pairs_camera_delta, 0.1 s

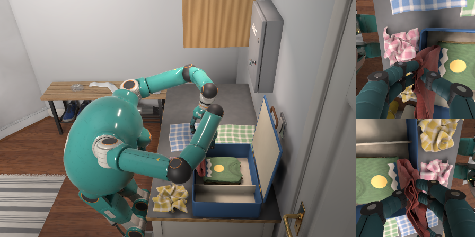R 104 142 1432, -19 71 68, -98 -18 -8, 1, tips 0 -10 145, 12 8 147, -12 7 147. L 92 67 1530, -20 81 55, 98 20 5, 0, tips 0 12 144, 12 -4 146, -12 -5 146. Base. Camera 1187, -4 -80 -59

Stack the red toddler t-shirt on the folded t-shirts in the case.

R: position x=+3 y=+10 z=+8 rotation rx=+0.1 ry=-0.1 rz=+0.1 grip=-1 thumb thumb_x=+0 thumb_y=+34 thumb_z=-22 index index_x=+0 index_y=-28 index_z=-16 middle middle_x=+0 middle_y=-29 middle_z=-17 | L: position x=+3 y=+11 z=+8 rotation rx=+0.0 ry=+0.0 rz=+0.1 thumb thumb_x=+0 thumb_y=-19 thumb_z=-10 index index_x=+0 index_y=+15 index_z=-8 middle middle_x=+0 middle_y=+15 middle_z=-7 | base forward=+0 left=+0 turn_left=+0.0
